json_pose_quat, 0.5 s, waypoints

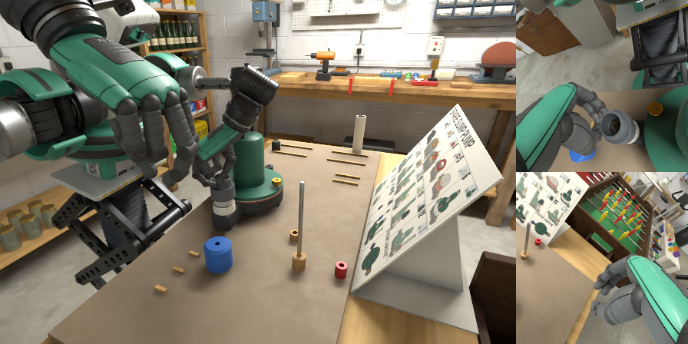R 540 -360 1123, 0 1 -100, 100 8 0, 16, tips 15 32 124, 24 63 125, 6 62 125, -10 40 66, -22 39 59. L 434 -95 960, 4 9 -100, 85 52 8, 2, tips 3 -45 116, 22 -66 125, 5 -59 121, -10 -43 55, -22 -42 51. Base. Camera 758 -575 1254, -39 81 -43, 91 42 -3
{"right": {"position": [0.540, -0.360, 1.123], "rotation": [0.001, -0.680, -0.734, -0.003], "gripper": 0.016, "thumb": [0.015, 0.032, 0.124], "index": [0.024, 0.063, 0.125], "middle": [0.006, 0.062, 0.125], "ring": [-0.010, 0.040, 0.066], "little": [-0.022, 0.039, 0.059]}, "left": {"position": [0.434, -0.095, 0.960], "rotation": [0.004, -0.487, -0.872, -0.048], "gripper": 0.002, "thumb": [0.003, -0.045, 0.116], "index": [0.022, -0.066, 0.125], "middle": [0.005, -0.059, 0.121], "ring": [-0.010, -0.043, 0.055], "little": [-0.022, -0.042, 0.051]}, "base": [0.000, 0.000, 0.000]}

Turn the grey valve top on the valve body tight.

{"right": {"position": [0.540, -0.354, 1.125], "rotation": [-0.001, -0.680, -0.734, -0.001], "index": [0.023, 0.063, 0.126], "little": [-0.021, 0.040, 0.058]}, "left": {"position": [0.433, -0.083, 0.961], "rotation": [0.010, -0.493, -0.868, -0.055], "gripper": 0.009, "thumb": [0.012, -0.030, 0.123], "index": [0.023, -0.067, 0.125], "middle": [0.006, -0.069, 0.124], "ring": [-0.010, -0.041, 0.061], "little": [-0.021, -0.040, 0.056]}}
